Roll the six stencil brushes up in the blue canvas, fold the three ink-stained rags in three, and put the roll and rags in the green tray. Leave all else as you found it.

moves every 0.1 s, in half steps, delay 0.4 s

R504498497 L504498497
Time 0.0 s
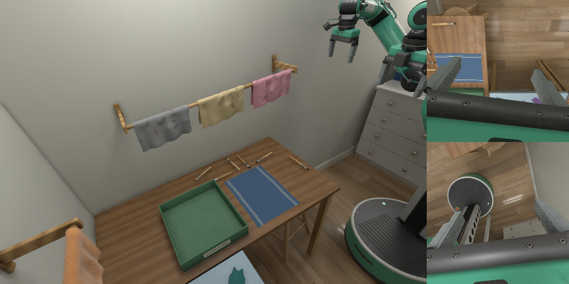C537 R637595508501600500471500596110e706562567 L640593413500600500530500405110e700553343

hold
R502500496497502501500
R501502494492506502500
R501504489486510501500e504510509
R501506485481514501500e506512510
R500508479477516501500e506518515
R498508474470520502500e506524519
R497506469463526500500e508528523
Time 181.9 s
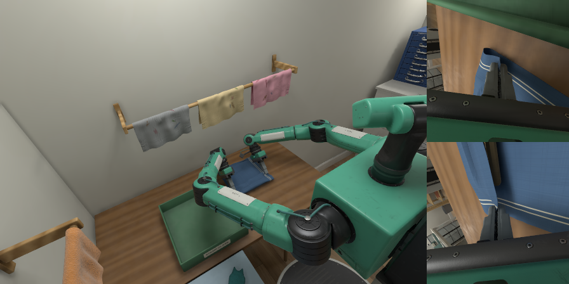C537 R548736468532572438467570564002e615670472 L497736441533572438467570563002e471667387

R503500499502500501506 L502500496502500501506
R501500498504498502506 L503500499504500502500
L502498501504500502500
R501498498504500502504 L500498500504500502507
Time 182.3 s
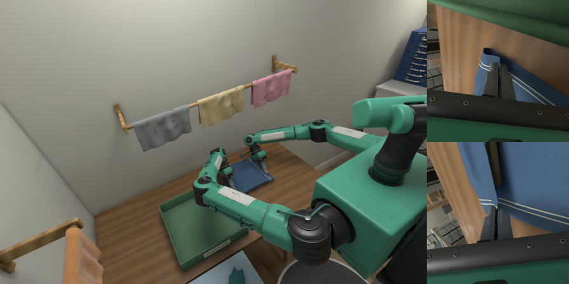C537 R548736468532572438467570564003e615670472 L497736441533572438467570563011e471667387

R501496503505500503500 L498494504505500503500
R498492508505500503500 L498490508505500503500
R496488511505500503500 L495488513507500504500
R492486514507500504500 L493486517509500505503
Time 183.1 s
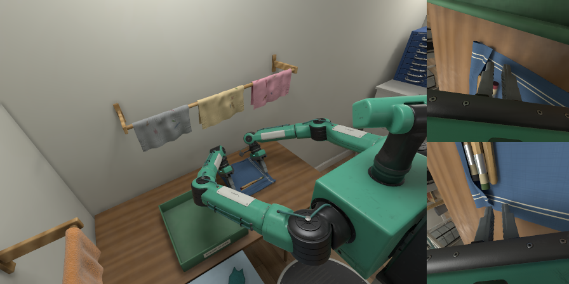C537 R546735470531576443464564567013e616668473 L496734444530577444464564568016e470665386

R487488527521500511500e503474506 L489490537523500512500e503480506
R485490533526500514512 L486492542528500515504
R484492534528500515500 L485490544530500516500
R484492534528500515504 L485492544530500516503
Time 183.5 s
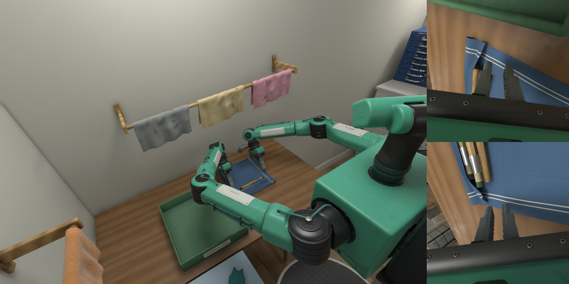C537 R543732476526583451461556573013e616664474 L493731451525585453461553575022e470661386

R483492536528500515500 L485492544528500515500
R482492538528500515500 L486494547527500513500
R481496540525500513500 L485500549522500510500
R481504540519500511500e489492496 L485504549516500509500e520500522
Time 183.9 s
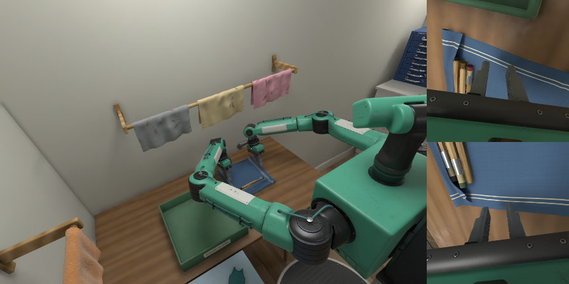C537 R540730482518593467456538582029e618660476 L490730459516594469456534583030e469658386

R479508543516500509500 L483508548514500508500e523502529
R478508545514502508500 L483508548514500508500e524504527
R480508541514500508500 L484510546512500507500
R483508539512500507500 L487508541511500506500
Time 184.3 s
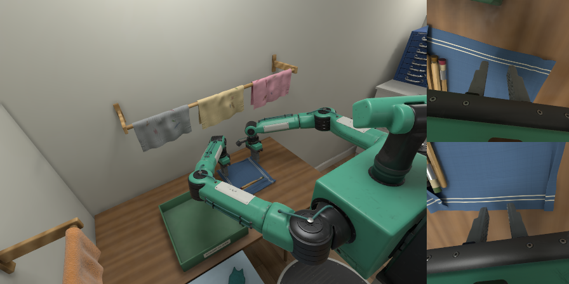C537 R535730492507599487453515587029e620655477 L486730471506599488454513588029e470656387

R487506527509500505500 L491506529509500505500
R491502516505500503500 L494502519
R498500508504500502500 L496498507
L500496500502500501500
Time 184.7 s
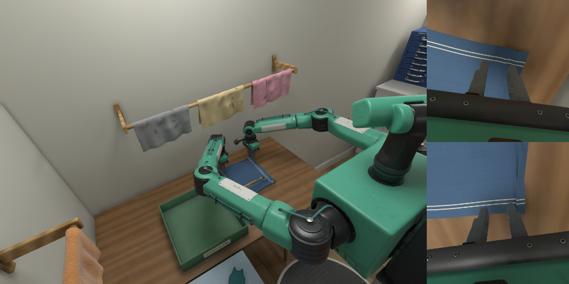C537 R530732501502600496453504588029e617656476 L482732481502600496454504589029e473656391

hold
hold
R501500498 L500502500
R499504502 L501506503500500500497
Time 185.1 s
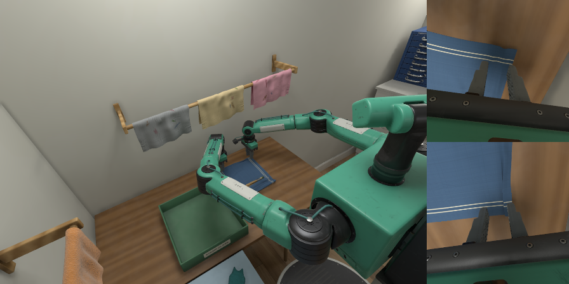C537 R529733505500600500453500588029e615657475 L481733485500600499454501589029e476658394

R497508505 L502510505
R498510508500500500497 L501512507
R498510508 L499514506
R496510507 L497514505
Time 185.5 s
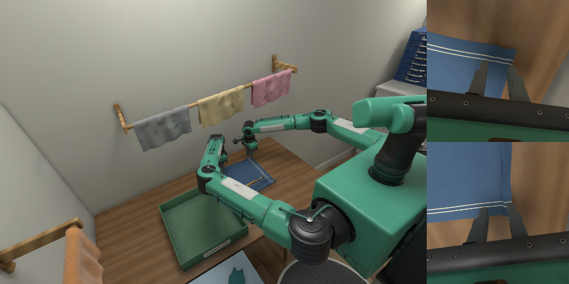C537 R528733505500600500453500588029e615657475 L480734485500600500454500589029e476658394

R497512505 L501512503
R498512504 L502510501
R502510501 L503508499
R503508499 L501506498
